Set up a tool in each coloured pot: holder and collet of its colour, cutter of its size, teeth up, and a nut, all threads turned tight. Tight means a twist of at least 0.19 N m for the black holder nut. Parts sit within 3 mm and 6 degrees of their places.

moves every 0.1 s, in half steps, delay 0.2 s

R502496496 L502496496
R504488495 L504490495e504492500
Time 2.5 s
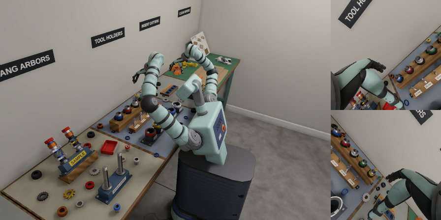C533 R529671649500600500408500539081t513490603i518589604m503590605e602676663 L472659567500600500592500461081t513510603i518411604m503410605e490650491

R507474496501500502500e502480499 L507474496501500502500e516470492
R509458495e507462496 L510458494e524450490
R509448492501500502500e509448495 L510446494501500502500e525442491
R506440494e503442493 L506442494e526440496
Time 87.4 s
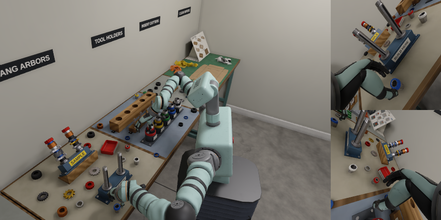C533 R479713512501600501403501476051t513507605i520571606m505571605e525660586 L459733409500600500580500440044t513489605i520433605m505433605e522656346

R480538411499488503500
R483552426498488501500
R489564444498488501500e464550454
R494560468498490501500
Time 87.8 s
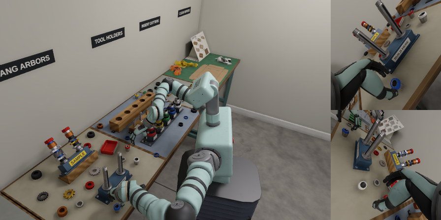C533 R474719494500600501405500468051t513507605i520571606m505571605e512664574 L459733409500600500580500440044t513489605i520433605m505433605e522656346

R498548489498494501500
R502526499498496501500
hold
hold
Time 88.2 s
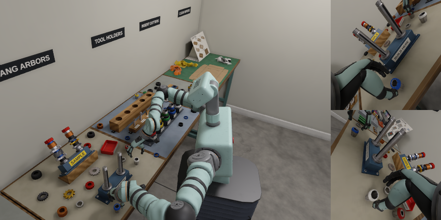C533 R472732485500600500408500462051t513507605i520571606m505571605e507675567 L459733409500600500580500440044t513489605i520433605m505433605e522656346

hold
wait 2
R502498503
R501498506
hold
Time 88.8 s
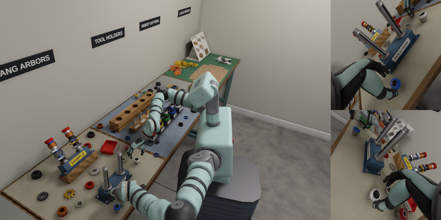C533 R472733485500600500408500461051t513507605i520571606m505571605e507675567 L459733409500600500580500440044t513489605i520433605m505433605e522656346

hold
R502518503t500501500i500499500m500498500
R502538503t500500499i500500499m500499500
R501538502t500508499i500496499m500496499
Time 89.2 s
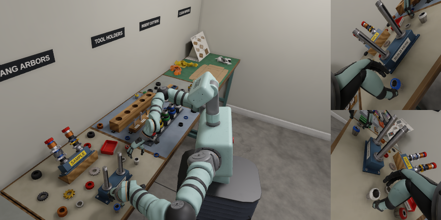C533 R472733486500600500408500461051t513507605i520571606m505571605e508676567 L459733409500600500580500440044t513489605i520433605m505433605e522656346

R503530501t500501500i500498500m500498500
R503516501t500506500i500496500m500497500
Rt500499500i500499500m500500501
Ri500499500
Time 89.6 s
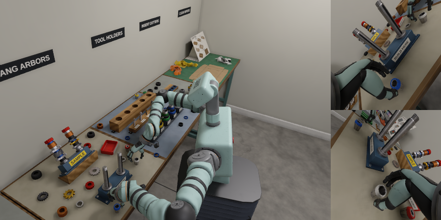C533 R472742486500600500408500461045t513511604i520569605m505568605e508682567 L459733409500600500580500440044t513489605i520433605m505433605e522656346

Rt500499500
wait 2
R502496499t500505500i500495500m500494499
R502496496
Rt500505500i500495500
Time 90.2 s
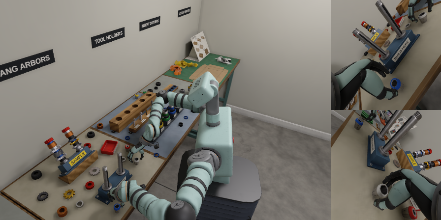C533 R472742486500600500408500461044t513511604i520567605m505568606e508682567 L459733409500600500580500440044t513489605i520433605m505433605e522656346

Rt500504500i500496500m500495500
Rt500504500i500496500
Rt500504500i500496500m500496500
Rt500504500i500496500m500496500
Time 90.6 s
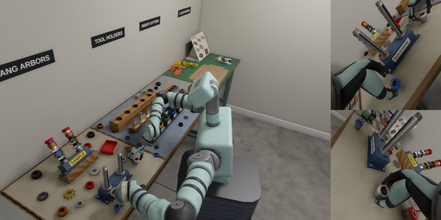C533 R472742485500600500408500461031t513517604i520561605m505560605e507682566 L459733409500600500580500440044t513489605i520433605m505433605e522656346

Rt500499500i500496500m500498500
Rt500501500i500501500m501500500
Rt500508498i500498499m500498499
Rt501515497i499496499m500495498
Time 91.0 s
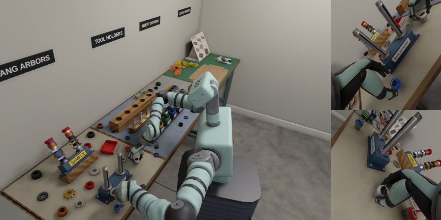C533 R472742485500600500408500461028t513517605i520558605m505558605e507682566 L459733409500600500580500440044t513489605i520433605m505433605e522656346

Rt501517495i499493498m500493497
R501494502t501515496i499493498m500492497
R501482502t501515496i499492498
R503466501
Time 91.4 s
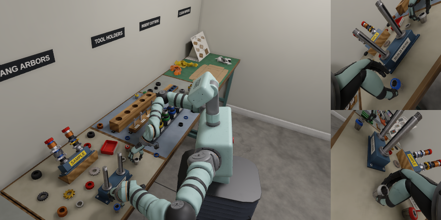C533 R472742485500600500408500461025t513521604i520558605m505559605e507682567 L459733409500600500580500440044t513489605i520433605m505433605e522656346

R505440504500504500500
R507414512500508500500
R515406528500510500500
R521408546500512500500
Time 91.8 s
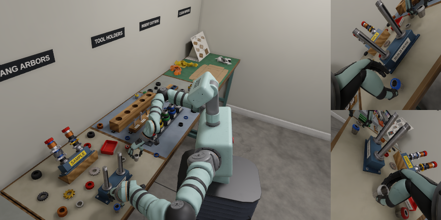C533 R472730486500600500407500464025t513521604i520558605m505558605e508673568 L459733409500600500580500440044t513489605i520433605m505433605e522656346

R528418565502512499500
R535432579502512499500
R540448591500512500500
R543462596500512500500
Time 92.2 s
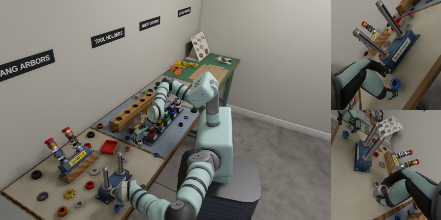C533 R477714497500600500404500471025t513521604i520558605m505558605e514662575 L459733409500600500580500440044t513489605i520433605m505433605e522656346

R544472598502512499500
R543480596502512499500
R535488575502510499500
R525492553502506499500
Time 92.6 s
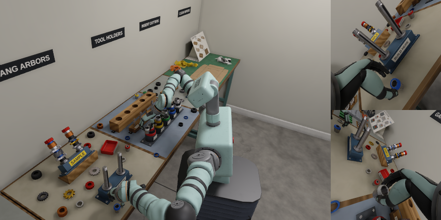C533 R487706520499600500402499481025t513521604i520558605m505558605e538655594 L459733409500600500580500440044t513489605i520433605m505433605e522656346

R519494542502506499500
R517494539499506498500e548508520
R517494539499504498500e539550525
R520494544500504500500e536588527 Le497502499
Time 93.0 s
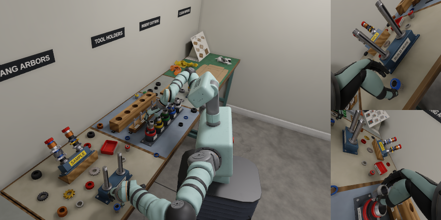C533 R491705529500600500401500485025t513521604i520558605m505558605e548654598 L459733409500600500580500440044t513489605i520433605m505433605e522656346

R523494552500506500500e543582520
R524492554502508499500e553546517
R525494553500508500500e566502508
R529492558501508502500
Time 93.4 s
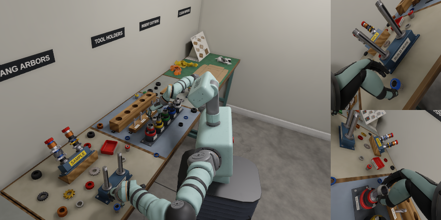C533 R495704539500600499401500489025t513521604i520558605m505558605e559667603 L459733409500600500580500440044t513489605i520433605m505433605e522656346

R530492564501508502500
R532492567502508499500e609318428
R538490580502508499500e595342406
R543484596500512500500e587410420
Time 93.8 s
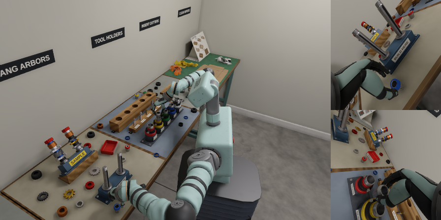C533 R501704553500600500400500494025t513521604i520558605m505558605e579654602 L459733409500600500580500440044t513489605i520433605m505433605e522656346

R544484602498514501500e573458443
R544488602500514500500e561484462
R546488601502512499500
R545488599502512499500
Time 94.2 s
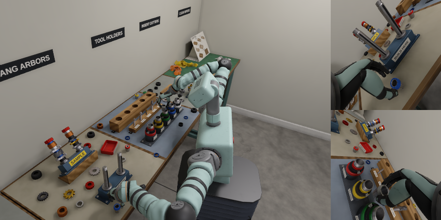C533 R510701576500600500400500505025t513521604i520558605m505558605e602630582 L459733409500600500580500440044t513489605i520433605m505433605e522656346

R544488598502512499500
R544490598501512497500
R544490598499512498500
R544490598500512500500
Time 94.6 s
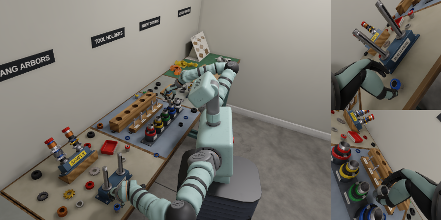C533 R520699598500600500401499514025t513521604i520558605m505558605e611633580 L459733409500600500580500440044t513489605i520433605m505433605e522656346

R544494598502512499500
R543504596501512497500
R537522587501510497500
R531536573502510499500
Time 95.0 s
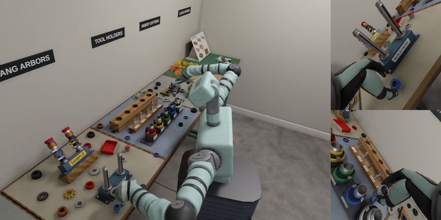C533 R530699620499600500403499523025t513521604i520558605m505558605e614638581 L459733409500600500580500440044t513489605i520433605m505433605e522656346

R520544544502508499500
R509540518501504497500
R502522503501502497500
hold
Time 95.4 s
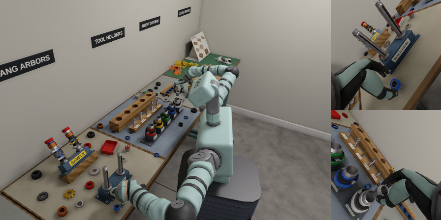C533 R534708632500600500404500529025t513521604i520558605m505558605e612641585 L459733409500600500580500440044t513489605i520433605m505433605e522656346

hold
hold
hold
hold
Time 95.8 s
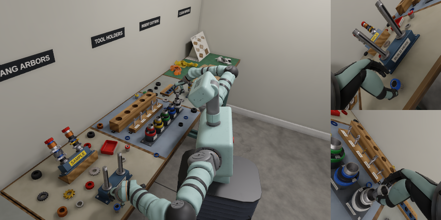C533 R534709632501600500404500530025t513521604i520558605m505558605e612641585 L459733409500600500580500440044t513489605i520433605m505433605e522656346

hold
R501496497
R500496496
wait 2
R503500498
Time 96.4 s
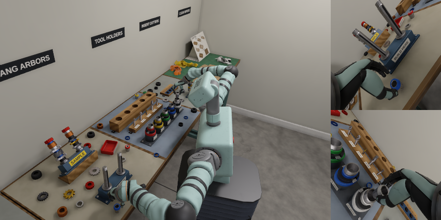C533 R534709631501600501404500529025t513521604i520558605m505558605e612641585 L459733409500600500580500440044t513489605i520433605m505433605e522656346

R504514495
R503528493
R501528494
R501522497
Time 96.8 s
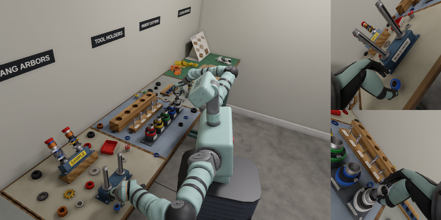C533 R534712630501600500404500529025t513521604i520558605m505558605e612641585 L459733409500600500580500440044t513489605i520433605m505433605e522656346

R503518498
R503514498
R502506499t502515496m499491497
hold
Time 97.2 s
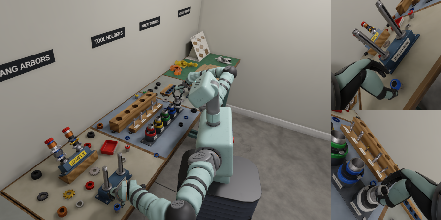C533 R534717630501600500404500529025t513521604i520558605m505558605e611642587 L459733409500600500580500440044t513489605i520433605m505433605e522656346

hold
hold
hold
R502492499t500508499i500496500m500496499
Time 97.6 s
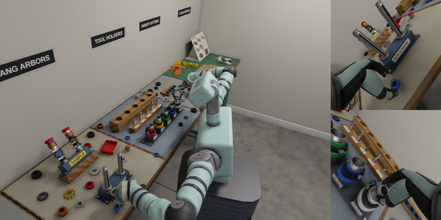C533 R534718630501600500404500529025t514521604i520558605m505558605e610642587 L459733409500600500580500440044t513489605i520433605m505433605e522656346

R502486499t499500500i500499500m501500500
R501474497t500499500i500501500m500501500
R499464494499498503500t500499500i500502500m500502500
R486460473498496501500t500499500i500503500m499502500
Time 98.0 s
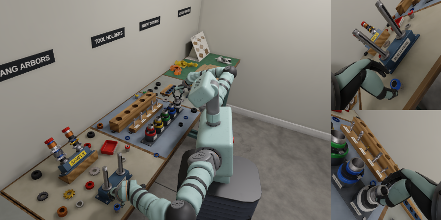C533 R534715630501600500404500530027t513519605i520558605m505559605e611642586 L459733409500600500580500440044t513489605i520433605m505433605e522656346

R471462452500494500500t500498500i500503500m500503500
R455478431500492500500t500493500i500507500m500507500
R447492418500490500500
R444500413500488500500t499495500i500505500m501505500
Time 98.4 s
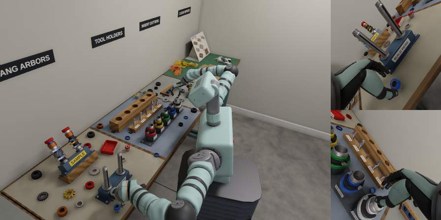C533 R529708623500600500403500526031t513517604i520561605m505561605e611639584 L459733409500600500580500440044t513489605i520433605m505433605e522656346

R443502411498488501500
R444502410498490501500
R445500411498490501500e457496517
R443500411498490501500e456510527
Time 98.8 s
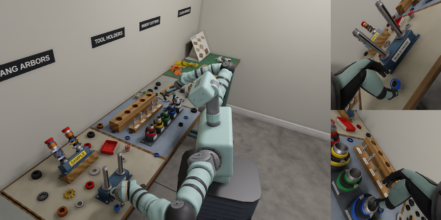C533 R515709601501600501402501517043t513512605i520567605m506567605e603634585 L459733409500600500580500440044t513489605i520433605m505433605e522656346

R443502411499490503500e451524535
R444502413499490503500
R444502413498490501500
R444502413498490501500
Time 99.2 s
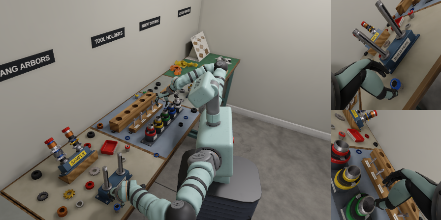C533 R503710584500600501401500510043t513512605i520567605m506567605e595636590 L459733409500600500580500440044t513489605i520433605m505433605e522656346

R444502413498490501500
R444500413498490501500
R444500413500490500500e383608523
R443502411501488502500
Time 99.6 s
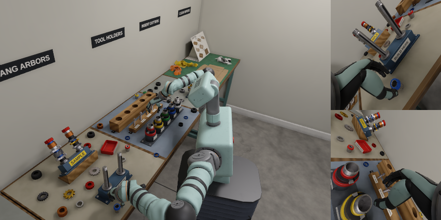C533 R489711562500600500400500502043t513512605i520567605m506567605e573660604 L459733409500600500580500440044t513489605i520433605m505433605e522656346

R443502411501488502500
R445502411500490500500
R445504411498490501500
R444510413499490503500
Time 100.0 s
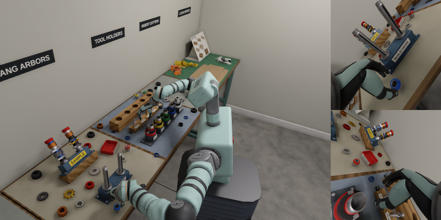C533 R477711545501600501400501495043t513512605i520567605m506567605e553674602 L459733409500600500580500440044t513489605i520433605m505433605e522656346

R446518416499490503500
R447528418498490501500
R452538422500490500500
R460554435500490500500
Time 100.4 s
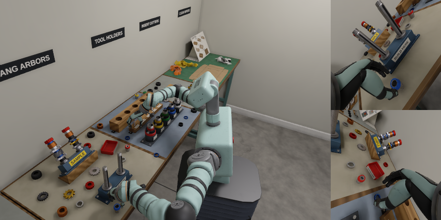C533 R464715526500600501401500487043t513512605i520567605m506567605e531682592 L459733409500600500580500440044t513489605i520433605m505433605e522656346

R470568451499490503500
R483564473499492503500
R494548490498494501500
R500526500
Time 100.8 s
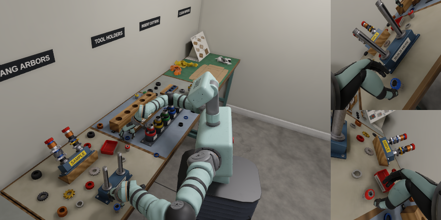C533 R456728512500600501402501480043t513512605i520567605m506567605e519692580 L459733409500600500580500440044t513489605i520433605m505433605e522656346

hold
hold
hold
hold
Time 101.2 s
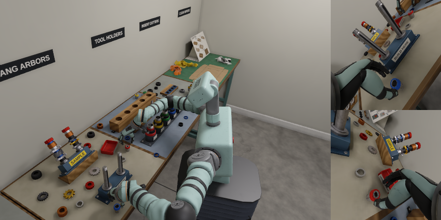C533 R455733511500600500402500478043t513512605i520567605m506567605e519696578 L459733409500600500580500440044t513489605i520433605m505433605e522656346

hold
hold
R503498505
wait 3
R503518501
R504538500
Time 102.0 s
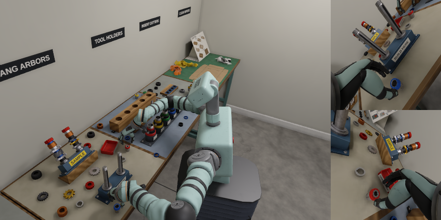C533 R455733512500600500402500478043t513512605i520567605m506567605e520696579 L459733409500600500580500440044t513489605i520433605m505433605e522656346

R506540501
R504530502
R503516501
hold
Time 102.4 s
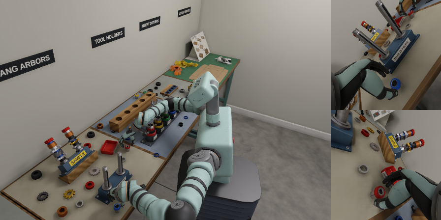C533 R455741512500600500402500478043t513512605i520567605m506567605e522701578 L459733409500600500580500440044t513489605i520433605m505433605e522656346

hold
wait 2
Rt500507500i500495500m500495500
hold
Ri500495500m500495500
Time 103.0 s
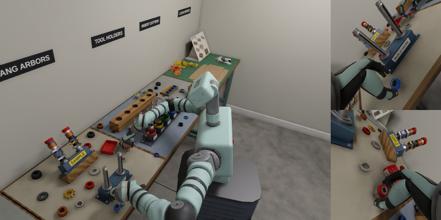C533 R455742512500600500402500478043t513512605i520567605m506567605e522702578 L459733409500600500580500440044t513489605i520433605m505433605e522656346

Rt500505500i500495500m500495500
Rt500504500i500495500m500495500
Rt500504500i500495500m500495500
Rt500499500i500501500m500495500
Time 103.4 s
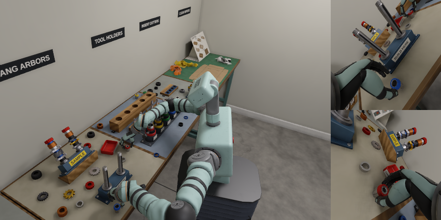C533 R455742512500600500402500478031t513518605i520562605m506562605e522702578 L459733409500600500580500440044t513489605i520433605m505433605e522656346

Rt500504499i499498500m500499500
Rt501511498i499495499m500497499
Rt501516496i499493499m500495498
Rt501512497i500495499m500496498
Rt501513497i499493499m500494498
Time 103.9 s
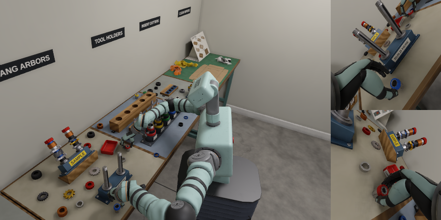C533 R455742512500600500402500478026t513520605i520559605m506558605e522702578 L459733409500600500580500440044t513489605i520433605m505433605e522656346

R501490502
R501476502i499492498
R508454505500494500500
R518432515500482500500t501513497
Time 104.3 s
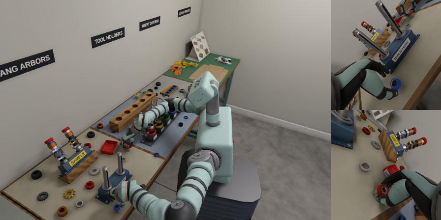C533 R455741512500600500402500478025t513521604i520559606m506558605e521701578 L459733409500600500580500440044t513489605i520433605m505433605e522656346

R534422528498474501500t501515496m499493498
R552424546498468501500t501517495i499492498
R563432557500464500500m499492497
R569436563500462500500
